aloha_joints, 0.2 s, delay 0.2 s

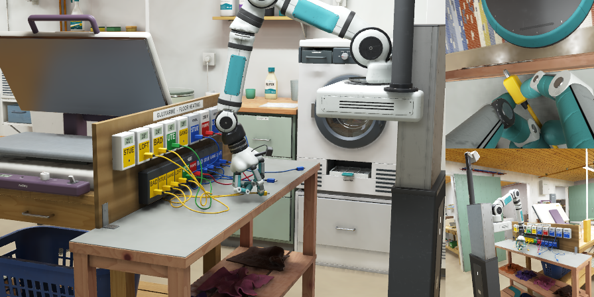R joints -12 56 113 -10 36 -5, 387 43 27, -38 -18 -91, 81 40 -42, 39, tips 0 28 101, 12 -1 143, 16 22 108, -16 22 108, -12 -2 143. Torso joints 831. Base. Camera -346 2102 562, 38 -91 -18, -92 -38 0
[-0.205, 0.984, 1.969, -0.174, 0.620, -0.086, 0.25, 0.000, 0.028, 0.101, 0.012, -0.001, 0.143, 0.016, 0.022, 0.108, -0.016, 0.022, 0.108, -0.012, -0.002, 0.143, 0.831, 0.000, 0.000, 0.000]

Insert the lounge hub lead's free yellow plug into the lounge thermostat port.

[-0.434, 0.959, 2.065, -0.044, 0.555, -0.011, 0.24, 0.000, 0.028, 0.100, -0.004, 0.000, 0.133, 0.016, 0.022, 0.108, -0.016, 0.022, 0.108, 0.004, -0.002, 0.132, 0.831, 0.000, 0.000, 0.000]
